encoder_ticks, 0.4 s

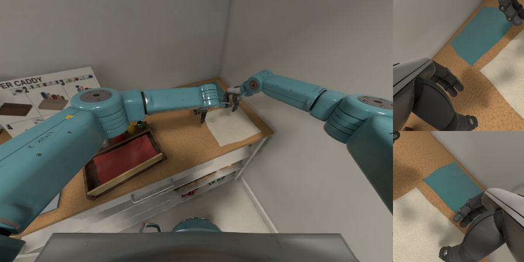R joints 85 28 -90 60 76 -42 12, 672 -176 897, 0 1 -100, 91 41 0, 48, tips 15 15 124, 21 78 125, 4 79 126. L joints 86 0 -96 68 44 -80 93, 589 -17 902, 1 1 -100, -95 -30 -1, 48, tips 15 -15 124, 21 -78 125, 4 -78 125. Torso joints 310. Base. Head 0 52. Camera 143 -1 1359, 62 0 -79, 0 -100 0
3010,2366,1020,2731,2915,1566,2185,48,15,15,124,21,78,125,4,79,126,3025,2050,954,2824,2546,1134,3109,48,15,-15,124,21,-78,125,4,-78,125,310,0,0,2048,2049,2639

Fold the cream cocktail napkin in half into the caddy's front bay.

3011,2366,1018,2733,2912,1564,2190,48,15,15,124,21,78,125,4,79,126,3025,2054,954,2831,2544,1134,3112,48,15,-15,124,21,-77,125,4,-77,125,310,13,-13,1994,2048,2640
